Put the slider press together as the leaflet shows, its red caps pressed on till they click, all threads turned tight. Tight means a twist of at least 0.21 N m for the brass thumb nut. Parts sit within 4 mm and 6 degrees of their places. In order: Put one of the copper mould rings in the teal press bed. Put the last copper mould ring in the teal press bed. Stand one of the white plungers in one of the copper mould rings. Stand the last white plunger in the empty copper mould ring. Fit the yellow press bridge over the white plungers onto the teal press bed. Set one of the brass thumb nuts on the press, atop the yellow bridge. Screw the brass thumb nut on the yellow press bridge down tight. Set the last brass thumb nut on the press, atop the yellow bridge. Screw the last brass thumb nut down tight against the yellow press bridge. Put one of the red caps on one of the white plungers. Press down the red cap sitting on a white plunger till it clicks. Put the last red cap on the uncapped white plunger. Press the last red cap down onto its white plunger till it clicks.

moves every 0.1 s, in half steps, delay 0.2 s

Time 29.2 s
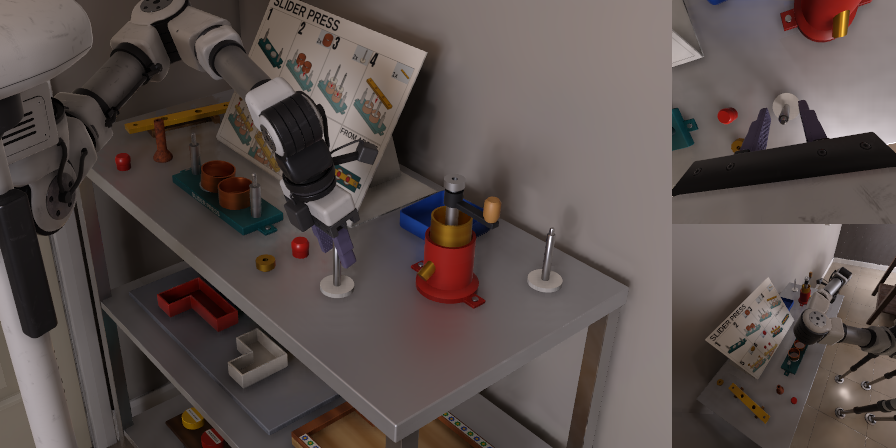C532 R497676509526595518558500419040e430613573

hold
hold
hold
hold
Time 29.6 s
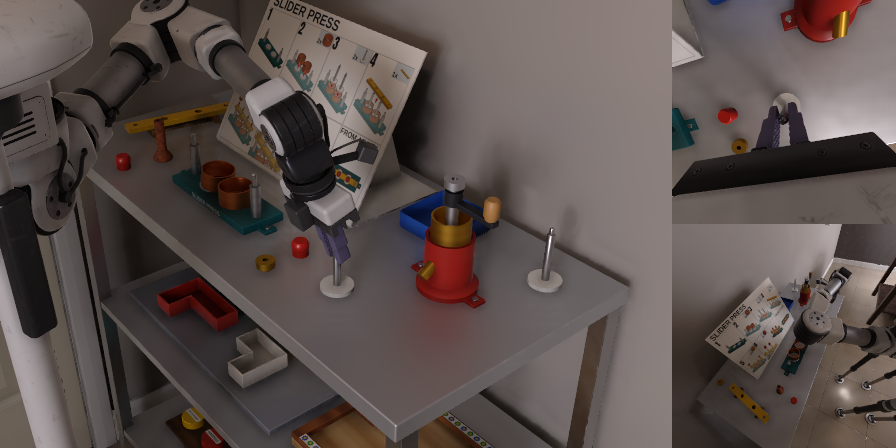C532 R497676509526595518558500419011e430613573

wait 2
R492470512
R484440525500498500500
R467426543500496500500e437482517
R456428557500494500500e417488522
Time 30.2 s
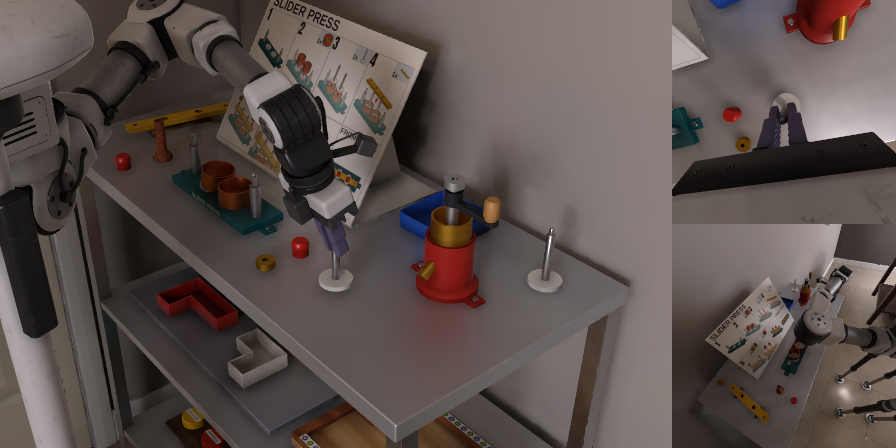C532 R495669512526595518559500419011e426611574

R448434569500492500500e405494522
R444442576502492501500
R442452579502490501500
R440462582500490500500
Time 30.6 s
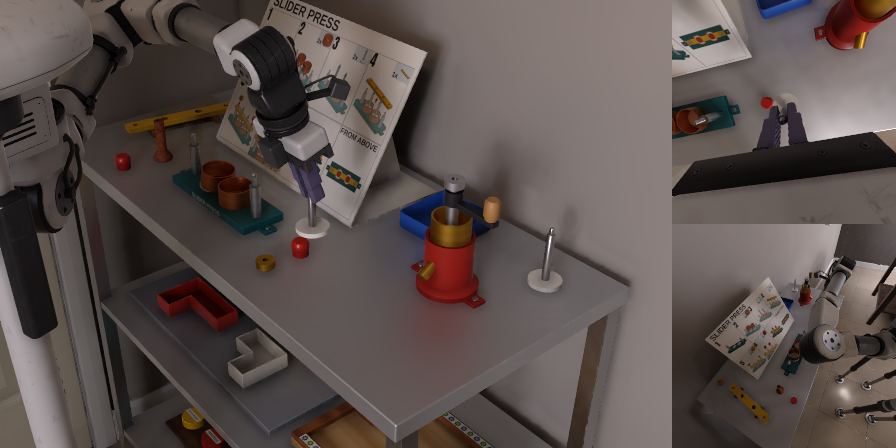C532 R485655526525595520563500422011e407609579

R439472584500490500500
R438478586500490500500
R436482588502490501500
R436486588502490501500e392506480
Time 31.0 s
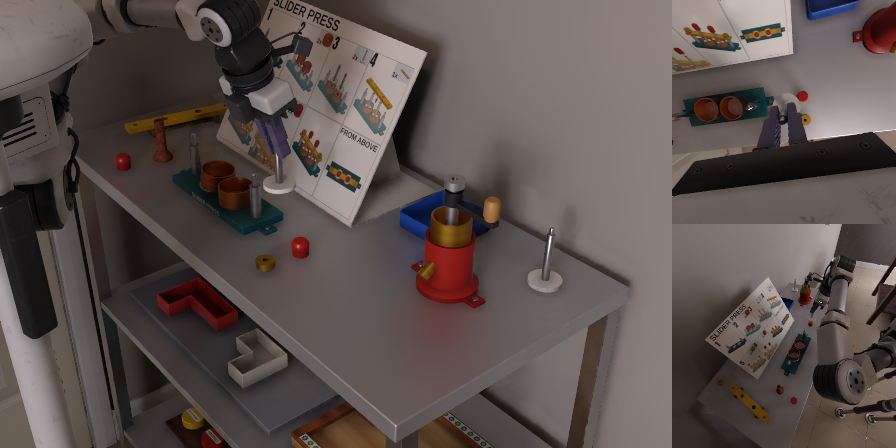C532 R472648544524595521568499427011e384614580

R436492588500490500500e396508473
R435498586500490500500
R435510586500490500500
R437522583500490500500
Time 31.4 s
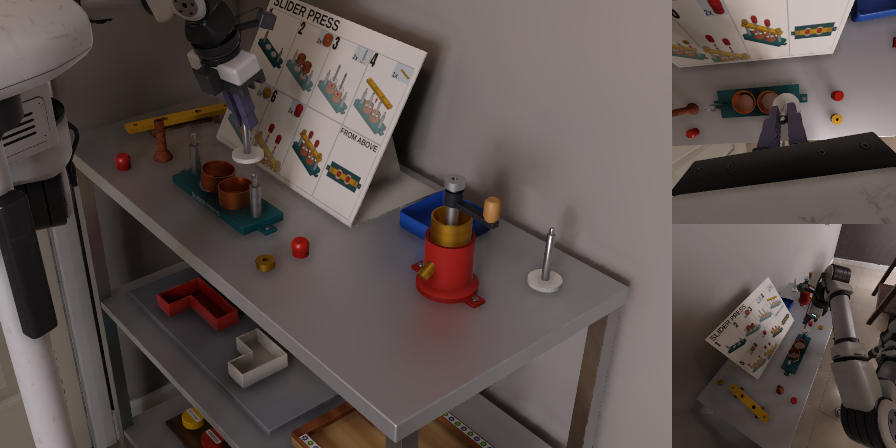C532 R458647563522595523573500432011e362618576

R442540575502492501500
R449554565502494501500
R467556540
R485550519
